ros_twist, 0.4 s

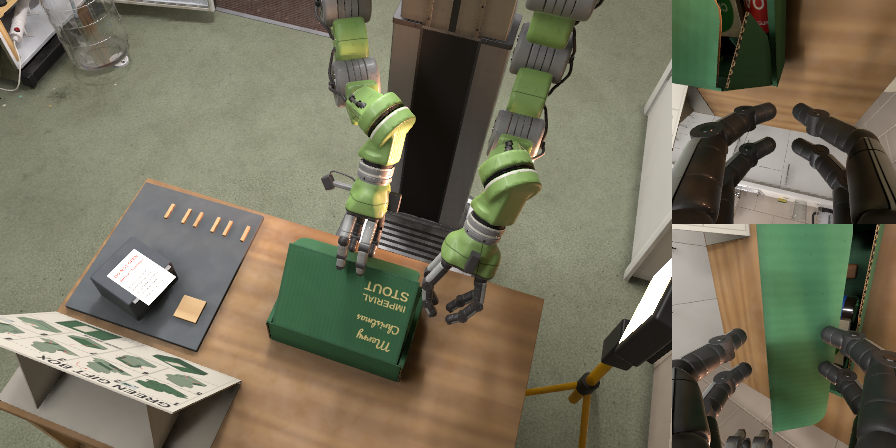R 540 -11 956, 57 1 -82, -82 -2 -57, 66, tips 18 -41 147, 18 41 147, -18 42 146, -18 -41 147. L 590 161 967, 52 -15 -84, -1 98 -18, 13, tips 19 15 147, 18 -15 147, -18 -15 147, -18 16 146. Base. Camera 1089 161 1910, -52 -20 -83, -35 94 -1

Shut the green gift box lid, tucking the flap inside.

right_twist: {linear: {x: -0.001, y: 0.000, z: 0.000}, angular: {x: 0.00, y: 0.00, z: 0.00}}
right_gripper: {position: 0.066}
right_thumb: {thumb_x: 0.000, thumb_y: 0.000, thumb_z: 0.000}
right_index: {index_x: 0.000, index_y: 0.000, index_z: 0.000}
right_middle: {middle_x: 0.000, middle_y: -0.003, middle_z: -0.001}
right_ring: {ring_x: 0.000, ring_y: 0.000, ring_z: 0.000}
left_twist: {linear: {x: 0.051, y: -0.162, z: -0.020}, angular: {x: -0.11, y: 0.60, z: -0.18}}
left_gripper: {position: 0.013}
left_thumb: {thumb_x: 0.000, thumb_y: 0.000, thumb_z: 0.000}
left_index: {index_x: 0.000, index_y: 0.000, index_z: 0.000}
left_middle: {middle_x: 0.000, middle_y: 0.000, middle_z: 0.000}
left_ring: {ring_x: 0.000, ring_y: 0.000, ring_z: 0.000}
cmd_vel: {linear: {x: 0.000, y: 0.000}, angular: {z: 0.000}}
